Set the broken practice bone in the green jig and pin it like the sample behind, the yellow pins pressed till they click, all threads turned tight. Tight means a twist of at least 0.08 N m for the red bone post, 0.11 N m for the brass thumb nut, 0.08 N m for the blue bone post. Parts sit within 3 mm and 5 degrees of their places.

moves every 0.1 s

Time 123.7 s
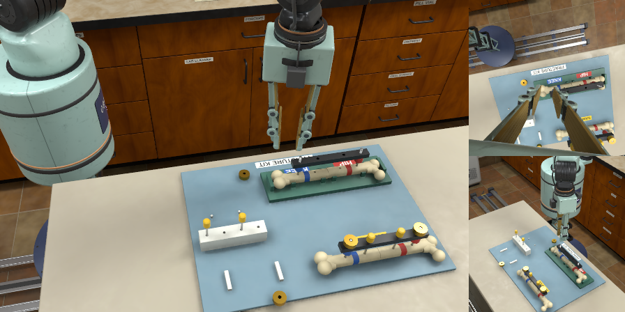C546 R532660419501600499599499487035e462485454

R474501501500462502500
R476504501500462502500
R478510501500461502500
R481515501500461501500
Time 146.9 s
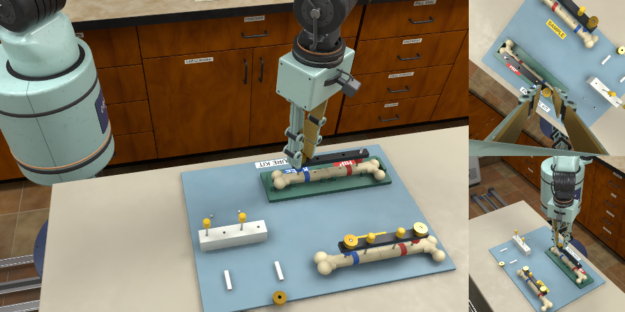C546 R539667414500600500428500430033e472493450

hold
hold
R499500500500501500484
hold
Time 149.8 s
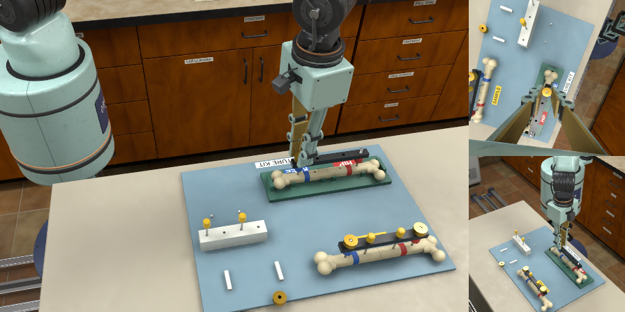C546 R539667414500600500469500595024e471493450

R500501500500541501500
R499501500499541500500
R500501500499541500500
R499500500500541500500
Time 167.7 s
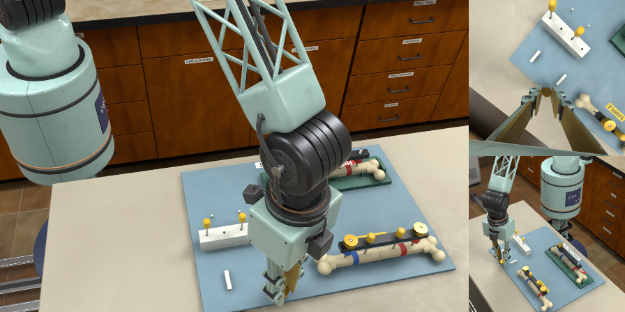C546 R525682346500600500569500573024e467515407

R516486525500471500500
R519489531500466500500
R521490533500463500500
R522491534501461500500
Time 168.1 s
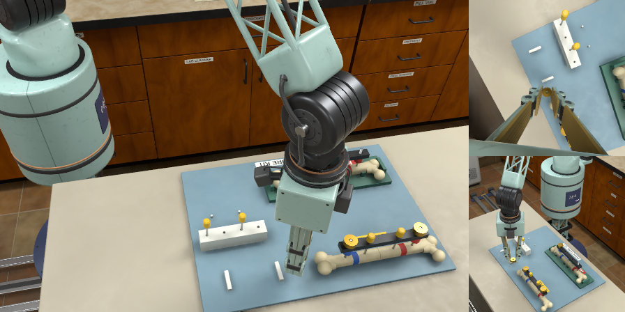C546 R533676358500600499526501596024e470510416

R521493534501461501500
R521492533501462500500
R521491533501462500500
R521491533501461500500
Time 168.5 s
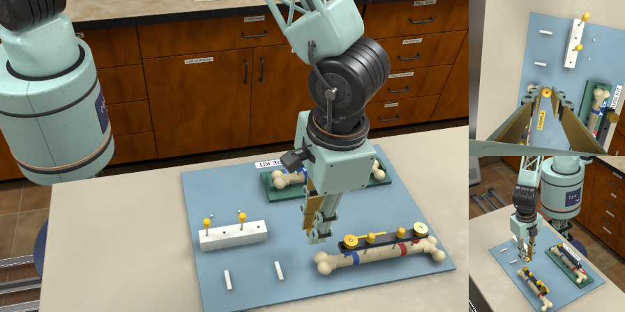C546 R542673372500600499469501595024e474507425

R522493534501461500500
R522492534501461500500
R521491534501461500500
R521491533502462499500
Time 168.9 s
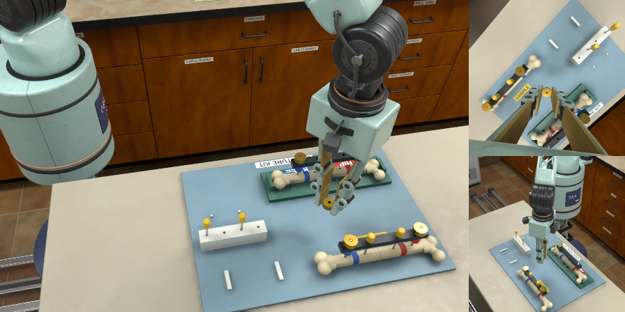C546 R551670385499600499426500567024e479505435

R522492533502462499500
R522492533501461500500
R521492534501461500500
R521492534501461500500
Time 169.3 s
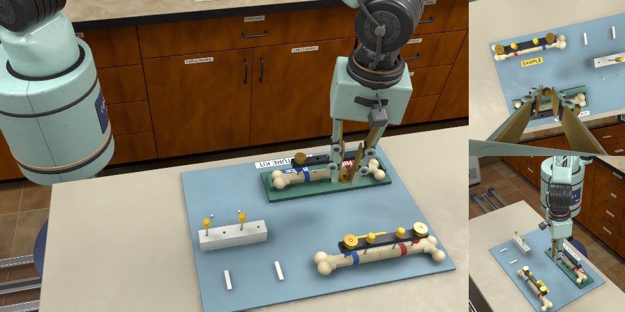C546 R561666401499600499400499508024e483504444

R521492533501462499500
R521492533501463499500
R520493532501464500500
R517497526501470500500
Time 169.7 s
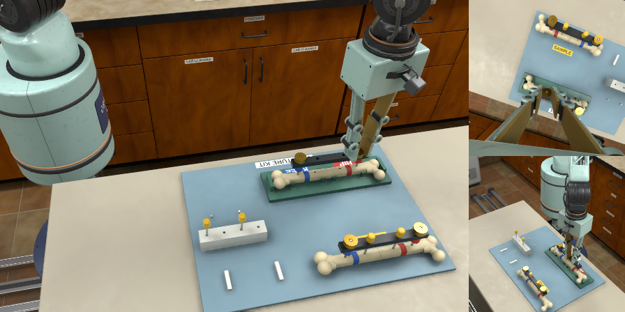C546 R570662415499600499412499453024e486504452

R512501519501477500500
R507502511501486499500
R503502505501494499500
hold
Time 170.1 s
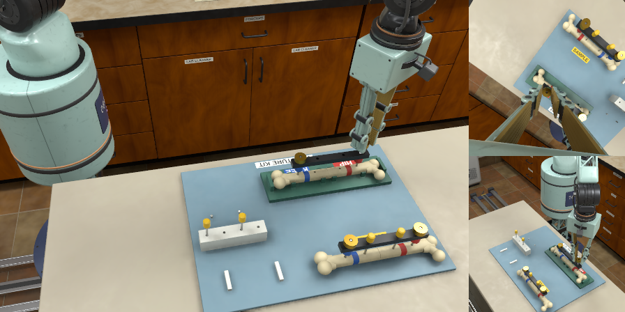C546 R574663421499600500425499434024e488505455

R500501500
hold
hold
hold
R500501500
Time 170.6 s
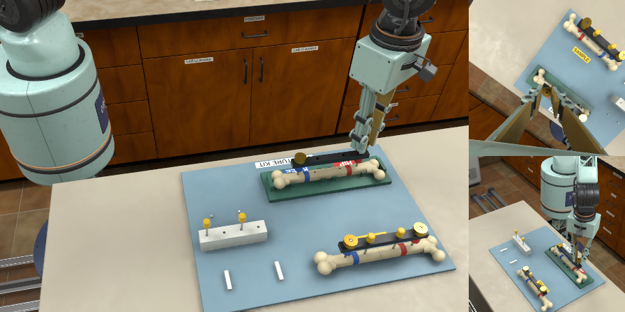C546 R574663421500600500425500434024e488505455

R500502500
R500504500
R500504500
R500505500
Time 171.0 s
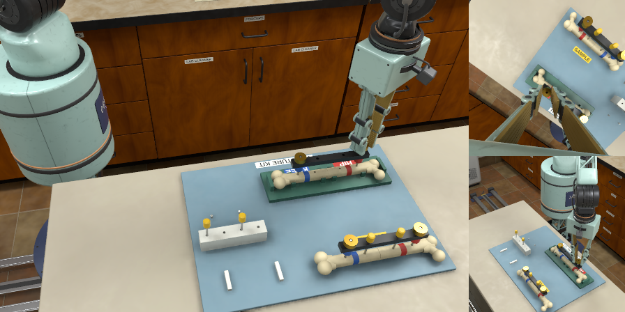C546 R574665421500600500425500434024e489505455

R500505500
R500505500
R500505500
hold
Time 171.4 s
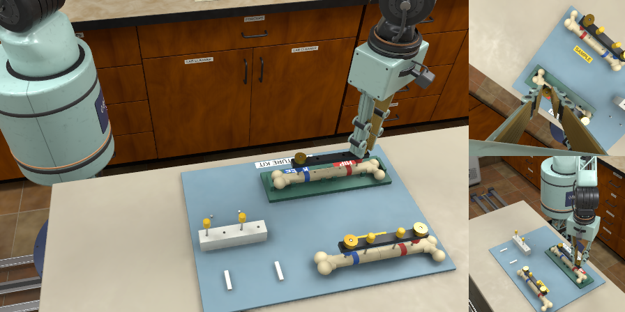C546 R574667421500600500425500434024e490506454

R500500500
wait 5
R500500500500503500500
R500500500500517500500
R500500500500532500500
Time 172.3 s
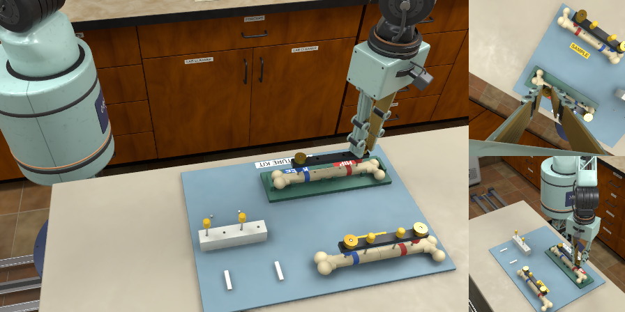C546 R574667421500600500415500448024e490506454

R500500500500539500500
R500500500500540500500
R500500500500540500500
R500500500500540500500
